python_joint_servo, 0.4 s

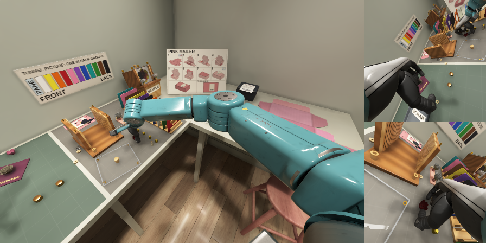R joints 95 14 -94 70 55 -63 62, 665 -45 8, -5 0 -100, 100 8 -5, 21, tips 16 22 106, 17 72 108, 6 44 74. L joints 130 76 -99 119 85 -70 32, 506 320 202, 0 0 -100, -97 23 0, 38, tips 15 -11 114, 15 -83 115, 6 -43 74. Torso joints 197. Base. Head -28 40. Camera 191 -40 460, 68 -36 -64, -47 -88 0
right.servo_j([1.660, 0.238, -1.637, 1.224, 0.953, -1.101, 1.083])
right.gripper.move(0.021)
right.move_thumb(0.016, 0.022, 0.106)
right.move_index(0.017, 0.072, 0.108)
right.move_middle(0.006, 0.044, 0.074)
left.servo_j([2.262, 1.332, -1.723, 2.082, 1.476, -1.219, 0.565])
left.gripper.move(0.038)
left.move_thumb(0.015, -0.011, 0.114)
left.move_index(0.015, -0.083, 0.115)
left.move_middle(0.006, -0.043, 0.074)
torso.move(0.197)
base.move(0.000, 0.000, 0.000)
head.move(-0.489, 0.698)

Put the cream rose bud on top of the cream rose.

right.gripper.move(0.012)
right.move_thumb(0.017, 0.027, 0.106)
right.move_index(0.017, 0.064, 0.108)
left.move_thumb(0.015, -0.010, 0.114)
left.move_index(0.015, -0.083, 0.116)
left.move_middle(0.006, -0.044, 0.073)
